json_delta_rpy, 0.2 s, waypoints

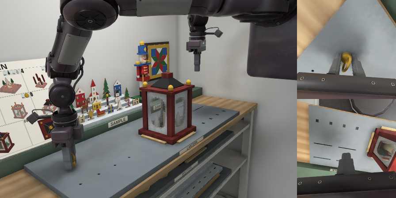R 448 -215 240, 0 0 -100, -27 96 0, 0. L 525 380 32, -1 0 -100, 65 -76 0, 24. Base. Camera -82 719 391, 64 -73 -26, -76 -65 -3

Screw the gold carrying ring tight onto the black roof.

{"right": {"position": {"x": -0.2, "y": 0.0, "z": 0.0}}, "left": {"position": {"x": 0.3, "y": 0.1, "z": 10.9}, "rotation": {"roll": 0.0, "pitch": 0.0, "yaw": -0.1}, "grip": 0.00}}
